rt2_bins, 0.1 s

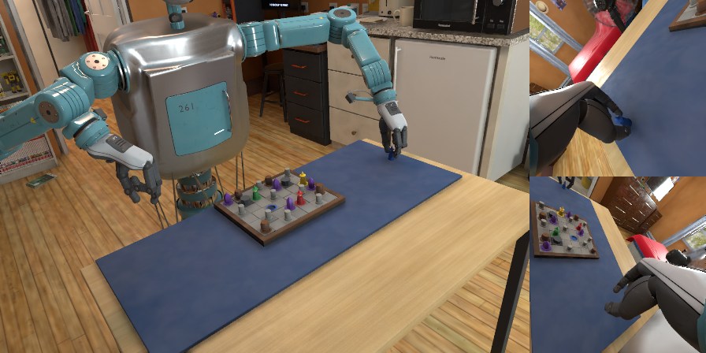R 512 -311 948, 0 0 -100, 79 62 0, 12, tips 15 28 124, 15 67 126, 7 43 74. L 553 379 814, 0 1 -100, -97 24 0, 12, tips 15 -28 124, 15 -65 126, 6 -44 74. Base. Camera 1234 -482 1341, -74 47 -48, 58 81 -11

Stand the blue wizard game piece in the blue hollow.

0 128 128 128 128 128 128 222 128 128 128 128 128 128 128 128 128 128 128 128 128 128 128 242 128 128 128 128 130 128 128 128 128 128 128 128
